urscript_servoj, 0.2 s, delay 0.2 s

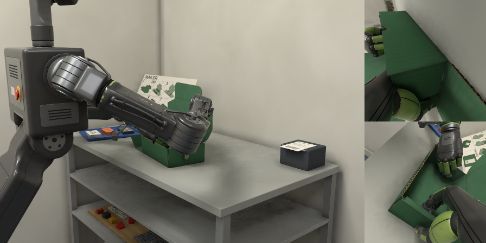R joints 55 38 -62 95 85 -67 -41, 463 -88 37, 4 -2 -100, 6 100 -2, 17, tips 15 31 124, 23 63 125, 7 63 124, -10 43 53, -22 42 51. L joints 33 47 -55 111 40 -33 -56, 514 123 26, 82 2 -58, 4 100 9, 0, tips 13 -39 123, 20 -52 124, 5 -50 124, -10 -42 56, -22 -42 51. Torso joints 431. Base. Camera -295 -1203 442, 55 81 -20, 83 -56 0
servoj([0.9674, 0.6550, -1.0849, 1.6560, 1.4752, -1.1737, -0.7192]) # right
rq_move(209) # right
set_thumb([0.015, 0.031, 0.124]) # right
set_index([0.023, 0.063, 0.125]) # right
set_middle([0.007, 0.063, 0.124]) # right
set_ring([-0.010, 0.043, 0.053]) # right
set_little([-0.022, 0.042, 0.051]) # right
servoj([0.5801, 0.8196, -0.9605, 1.9291, 0.7007, -0.5842, -0.9742]) # left
rq_move(255) # left
set_thumb([0.013, -0.039, 0.123]) # left
set_index([0.020, -0.052, 0.124]) # left
set_middle([0.005, -0.050, 0.124]) # left
set_ring([-0.010, -0.042, 0.056]) # left
set_little([-0.022, -0.042, 0.051]) # left
set_torso([0.431])
set_base([0.000, 0.000, 0.0000])

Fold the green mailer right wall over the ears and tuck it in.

servoj([0.9346, 0.6682, -1.0577, 1.6294, 1.5399, -1.1596, -0.7758]) # right
rq_move(248) # right
set_thumb([0.017, 0.045, 0.120]) # right
set_index([0.022, 0.057, 0.123]) # right
set_middle([0.006, 0.058, 0.123]) # right
set_ring([-0.010, 0.043, 0.057]) # right
set_little([-0.021, 0.041, 0.053]) # right
servoj([0.5651, 0.8187, -0.9689, 1.9109, 0.6939, -0.5602, -0.9850]) # left
set_thumb([0.019, -0.069, 0.109]) # left
set_index([0.020, -0.039, 0.118]) # left
set_middle([0.005, -0.037, 0.116]) # left
set_ring([-0.011, -0.042, 0.056]) # left
set_little([-0.021, -0.042, 0.051]) # left
set_base([0.000, 0.000, -0.0001])
